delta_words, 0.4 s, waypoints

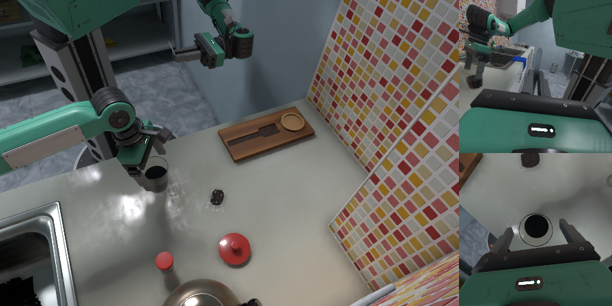R -143 670 426, 28 96 -4, -14 0 -99, 100. L -108 564 734, -88 -8 -47, -47 0 88, 10. Base. Camera 755, 5 81 58, 100 -7 0

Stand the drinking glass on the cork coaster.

R right 2 down 8 away 1 tipaway 0 L right 0 close 3 B500500500
